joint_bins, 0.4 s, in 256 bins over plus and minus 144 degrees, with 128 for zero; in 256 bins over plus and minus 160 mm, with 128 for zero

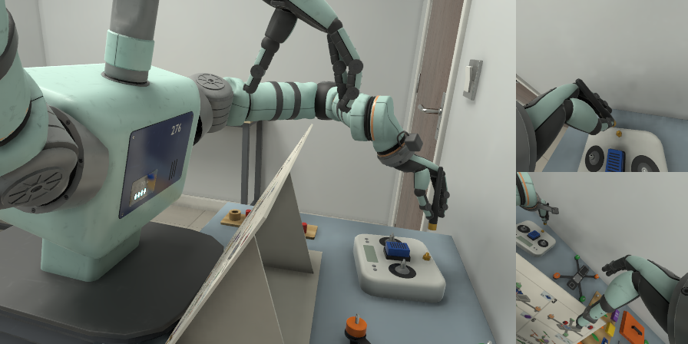R joints 148 74 -78 127 -105 112 -131, 358 -112 357, -8 0 -100, 100 0 -8, 81, tips 13 -10 103, 18 89 104, 3 90 105. L joints 84 65 -62 121 85 -114 161, 563 180 131, 27 -27 -93, -71 -70 0, 7, tips 13 -29 104, 21 -48 106, 5 -49 104. Torso joints 165. Base. Camera 428 -504 402, -25 91 -32, 96 28 4

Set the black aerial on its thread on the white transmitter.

128 128 128 128 128 128 128 255 128 128 128 128 128 128 128 128 128 125 127 127 128 123 130 128 0 128 128 128 128 129 127 128 128 128 128 128 128 128
